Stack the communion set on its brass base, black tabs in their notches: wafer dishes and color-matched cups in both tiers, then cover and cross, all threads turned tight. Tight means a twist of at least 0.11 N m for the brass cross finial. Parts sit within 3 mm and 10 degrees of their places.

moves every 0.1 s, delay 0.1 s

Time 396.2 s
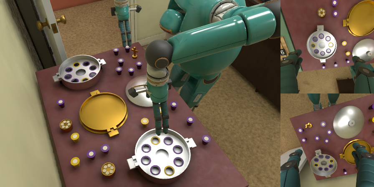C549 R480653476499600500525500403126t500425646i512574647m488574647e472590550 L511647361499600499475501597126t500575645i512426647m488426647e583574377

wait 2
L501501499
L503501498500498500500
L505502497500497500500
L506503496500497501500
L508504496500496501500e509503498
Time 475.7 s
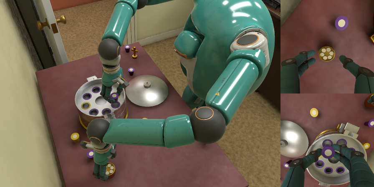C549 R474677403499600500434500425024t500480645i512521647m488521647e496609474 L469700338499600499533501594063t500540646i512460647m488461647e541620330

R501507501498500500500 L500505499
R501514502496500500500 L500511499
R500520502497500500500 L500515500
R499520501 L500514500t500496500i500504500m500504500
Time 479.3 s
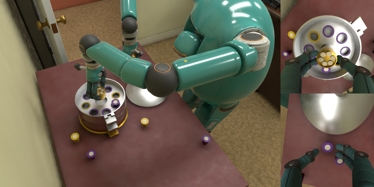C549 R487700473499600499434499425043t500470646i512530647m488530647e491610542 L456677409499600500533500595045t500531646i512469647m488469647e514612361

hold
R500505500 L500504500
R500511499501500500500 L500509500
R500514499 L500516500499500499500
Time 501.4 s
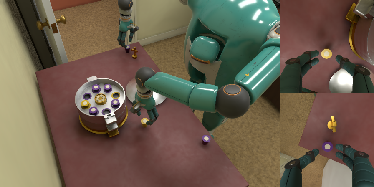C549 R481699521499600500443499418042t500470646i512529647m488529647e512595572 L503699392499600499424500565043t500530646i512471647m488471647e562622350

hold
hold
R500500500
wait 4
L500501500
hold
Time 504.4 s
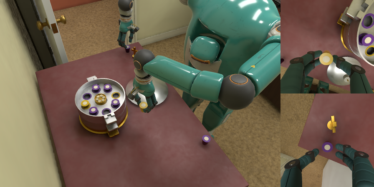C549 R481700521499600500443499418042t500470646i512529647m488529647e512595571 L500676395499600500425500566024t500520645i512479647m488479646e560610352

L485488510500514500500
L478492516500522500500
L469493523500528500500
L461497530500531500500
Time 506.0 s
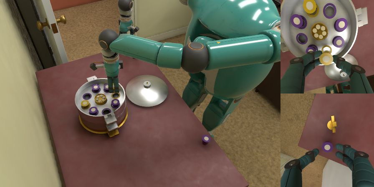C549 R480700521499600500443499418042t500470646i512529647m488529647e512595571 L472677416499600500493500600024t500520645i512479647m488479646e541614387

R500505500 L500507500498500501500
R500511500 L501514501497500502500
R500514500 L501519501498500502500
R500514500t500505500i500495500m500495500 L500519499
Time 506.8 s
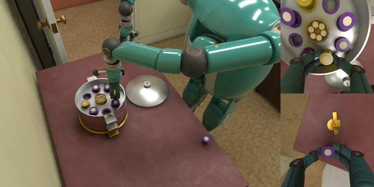C549 R480707521499600500443499418025t500478646i512521647m488521647e508598569 L472687416497600497492503600025t500521646i512479647m488479647e541619387

Rt500503498 L500501500t500502500i500498500m500498500
R500499500t500505499i500496499m500496499 Lt500503500i500496500m500496500
R500493500 Lt500504500i500496500m500496500
R500484498 L500498500
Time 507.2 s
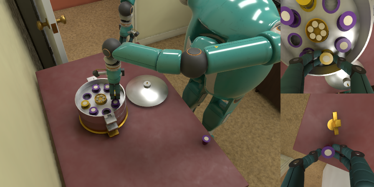C549 R480705521499600500443499418024t500479646i512521647m488520647e508597570 L472687416497600497492503600032t500524646i512475647m488476647e541619387

R497472492 L500492500m500499500
R493464483500499499500 L501485500t500501500
R490468471500495499500 L506476497t500501500
R486477460500491500500 L511470494t500504500i500497500m500497500
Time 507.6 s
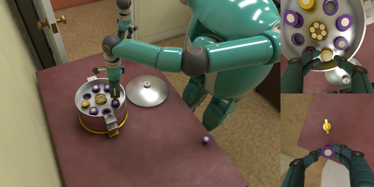C549 R478692514499600500446499416024t500479646i512520647m488520647e509595570 L473681416497600497492503600034t500526646i512474647m488475647e541616385

R482483451500490500500 L515477492501499499500t500505500i500496500m500496500
R479486446500490500500e461506465 L518490491501496499500m500496500
R479486444500489500500 L526500487501492498500
R479485443500489500500 L534505483502489497500
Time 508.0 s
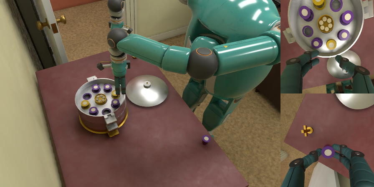C549 R469685491500600500460500408024t500479646i512520647m488520647e493598556 L482675412498600498486502599043t500530646i512471647m488471647e546612373

R480486444500490500500 L543508478502488497500e525498459
R480486444500490501500 L550512476502488497500
R479485444500490501500 L553513475502488497500
R479487444500490500500 L553514474502487496500
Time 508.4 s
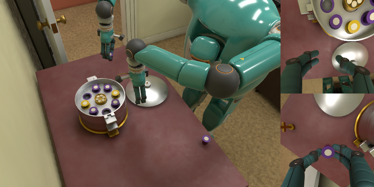C549 R460679467500600500475500403024t500479646i512520647m488520647e481600535 L502679401502600501468500595043t500531646i512470647m488471647e558612354

R479486444499490500500e485501448 L552513474502487496500
R479485444499489500500 L553513474502488496500
R480485444500489501500 L554513474502488497500
R480486445500490501500 L553513474502487497500
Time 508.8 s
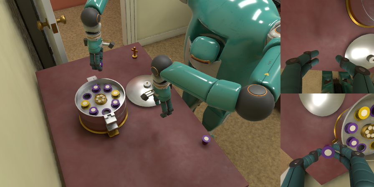C549 R451672442500600500491500400024t500479646i512520647m488520647e476601511 L525685390505600504451499587043t500531646i512470647m488471647e577613338

R481486448499491501500 L553513474502487496500
R482489454499491501500 L552513474502488496500
R486495465500492501500 L552513475502488497500e554496483
R490501475500494501500 L550512476502488497500
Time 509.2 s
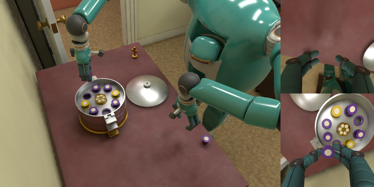C549 R443668421500600500505500400024t500480646i512520647m488520647e477604489 L552692377509599509433499574043t500531646i512470647m488471647e600613328

R492511482 L540510480502490497500
R494521485 L531509485501492498500
R496521491500500500500e504510486 L521510490500494499500
R498513497 L514511493500497499500
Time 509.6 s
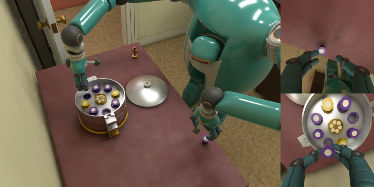C549 R441675415500600500507500400024t500479646i512520647m488520647e479609479 L563695371510599512425499567043t500531646i512470647m488471647e616612326

R499506500 L508511496
R500505501 L504511498
L501507499
L500504500
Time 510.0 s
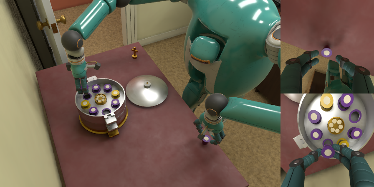C549 R441677415500600500507500400024t500479646i512520647m488520647e479610479 L566700370510599512425500566043t500531646i512470647m488471647e618614326

hold
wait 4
R499501500
hold
hold
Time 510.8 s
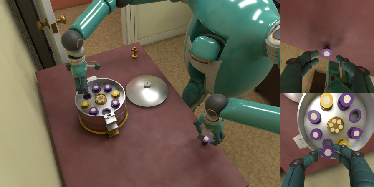C549 R441677415500600500507500400024t500479646i512520647m488520647e479610479 L566700370510599512425500566043t500531646i512470647m488471647e618614326

hold
R501507500 L500505500500499500500
R502514501499500500500 L500510500
R501518501 L500513500
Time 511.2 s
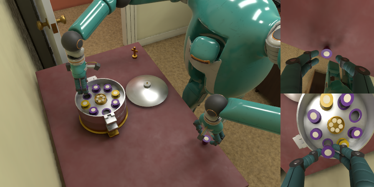C549 R441679415500600500507500400024t500479646i512520647m488520647e479612480 L566702370510599512424500565043t500531646i512470647m488471647e617616326

R500518501 L500513500t500495500i500505500m500504500
R500515499 L500510500t500487500i500513500m500512500
R500510500t500503499i500497500m500497500 L500506500t500487500m500512500
R500505500t500501500i500499500m500499500 L500503500t500497499i500503499m500502499
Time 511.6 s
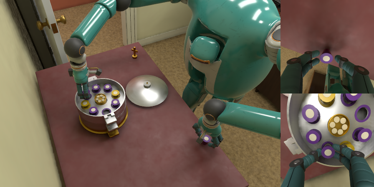C549 R441686415500600499507499400024t500479646i512520647m488520647e479615479 L565706370510599512424500565029t500523646i512477647m488477647e616618326

Rt500499500i500501500m500501500 Lt500497499i500502499m500502499
Rt500498500i500502500m500502500 Lt500497498
Rt500497500i500504500m500504500 L500499500t500494498i500504499m500505499
R500500500t500496500i500505500m500505500 L500493500t500495499
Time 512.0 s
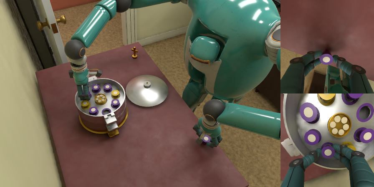C549 R441687416500600499507499400028t500477646i512523647m488523647e479616479 L565707370510599512424500565025t500521645i512479647m488478646e616618326

R500499500t500496500i500503500m500503500 L499486501i500504499
R500492500 L495484502501499499500
R502485501t500497500i500502500m500503500 L489484502501497499500
R509477504t500494500i500505500m500506500 L484488503500493500500
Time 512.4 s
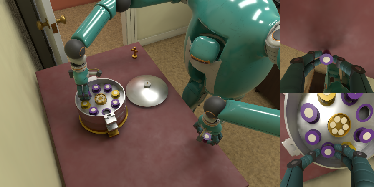C549 R441685416500600499507499400035t500474646i512526647m488525647e478614480 L564701370511599513424500564024t500521646i512480647m488479646e616616326

R518474508e495477520 L479491504500489500500e484496501
R532481514e494477529 L469489506500485500500
R544493519e494483534 L460486508500483500500
R551500523e496486535 L452483510500480500500
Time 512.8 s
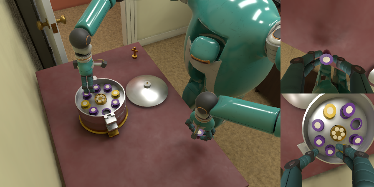C549 R452676420499600499507499400045t500468646i512530647m488531647e476605492 L552696373508599515413500549024t500521646i512480647m488479646e606615327

R555502524m500500499e497488531 L446482511500477500500
R557501525e499489527 L443481512499476501500
R558501525e500491522 L444482512500476500500
R558499525e502491518 L444480511500476501500
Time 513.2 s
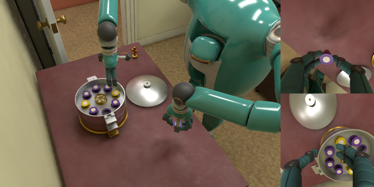C549 R476677430499600499507499400045t500468646i512530647m488531646e476600505 L529688378502599517401500517024t500521646i512480647m488479646e588614332

R558503525501500499500e502494512 L444481511500476501500
R554510523e500499505 L445481512500476500500
R548521520e498507498 L445482512500476500500
R533530514 L444482512499476501500
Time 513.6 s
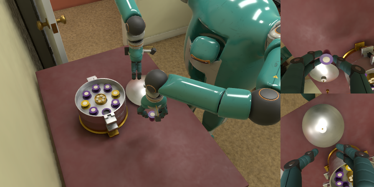C549 R500680441499600499507499400046t500468646i512530647m488531646e476599507 L504680383497598517402500480024t500521646i512480647m488479646e570612343

R517531508 L443479511499476501500
R508526504 L446481511500477501500
R503517501 L450483511500479501500
R501509499 L460487508500481501500
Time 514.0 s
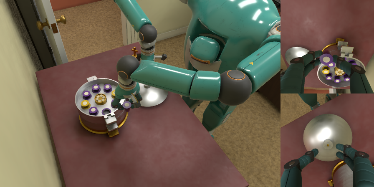C549 R507691444499600499507499400046t500468646i512530647m488531646e475606505 L480671389490598515415500448024t500521646i512480647m488479646e555609359

R500504500 L472492505499482501500
R499501500 L480497503499487501500
L484500503500492501500
L485510503
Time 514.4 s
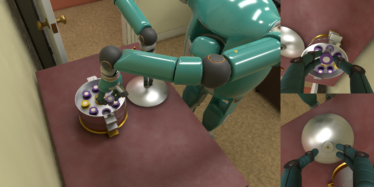C549 R507693444499600499507499400046t500468646i512530647m488531646e475607505 L468668391487598512429499430024t500521646i512480647m488479646e548609369

L486519503
L491520502
L496514500
L499507499
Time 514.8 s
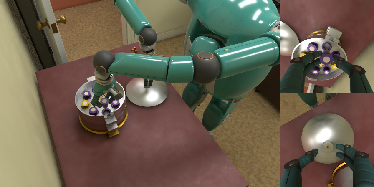C549 R507693444500600499507499400046t500468646i512530647m488531646e475607505 L463675392487598512430499428024t500521646i512480647m488479646e545614375

L500504500
L500502500
hold
hold
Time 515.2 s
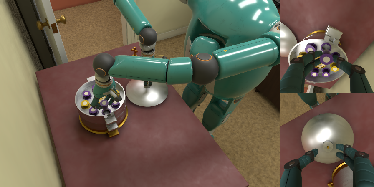C549 R507693444499600499507499400046t500468646i512530647m488531646e475607505 L463677392486598512430499428024t500521646i512480647m488479646e545615375

hold
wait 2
R500506500 L501506501498500497500
R500513500 L501513502496500495500
R500517500 L501518503497500496500
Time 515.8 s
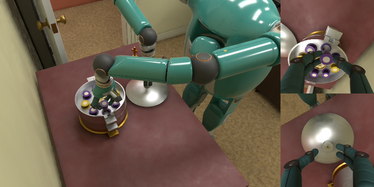C549 R507695444499600499507499400046t500468646i512530647m488531646e474609504 L464678392489599510430500428024t500521646i512480647m488479646e543616379

R500517500t500505499i500495499m500496500 L500518501
R501513499t500513499i500488499m500489500 L500515499
R500507499i500488500m500489501 L500509500t500497499i500503500m500503500
R500503500t500503500i500498500m500498500 L500504500t500499500i500501500m500501500
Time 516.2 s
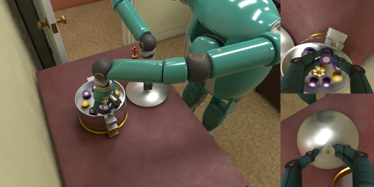C549 R507701443500600499507499400032t500475645i512524646m488525646e474612503 L464685392492599508430500428024t500521646i512480647m488479646e543620381

Rt500511496i500492497m500492497 L500502500t500501500i500499500m500499500
Rt500522491i500483494m500485494 L500502500t500502500i500498500m500498500
Rt500527487i500478491m500480492 Lt500503500i500496500m500497500
Rt500526487i500478492m500480493 Lt500504500i500496500m500496500
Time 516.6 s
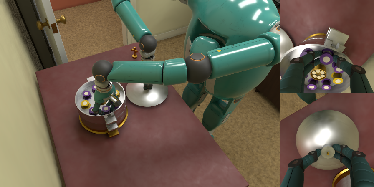C549 R507702443500600499507499400025t500479645i512521646m488521646e474613503 L464686392492599508430500428028t500522646i512478647m488477647e543620381

Rt500525488 L500499500
Rt500519493i500483495m500485496 Lt500503500m500498500
Rm500486496
Rt500519492
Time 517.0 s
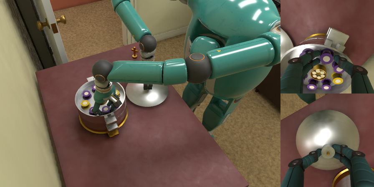C549 R507702443500600499507499400024t500480645i512521646m488520646e474613503 L464686393491599508430500428035t500526646i512475647m488474647e543620381

Ri500484495
R499500500 L500499500
R499496500501501501500t500518493i500485495m500487496 L500493500
R499489500 L501486499t500503500i500496500m500497500
R500478499e502482502 L509479496t500504500
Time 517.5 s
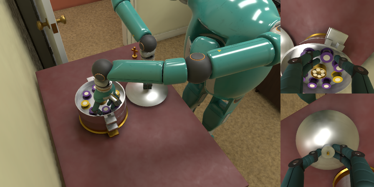C549 R507699444499600500506500400024t500479645i512521646m488521646e474611503 L464682392491599508430500428038t500528646i512473647m488473647e543618380

R500469500t500521491i500482494m500484495e502476505 L519475493m500497500
R501458500t500524490i500480493m500483494 L531475487
R501452500t500524489m500482493 L541482483
R498446497 L547480480
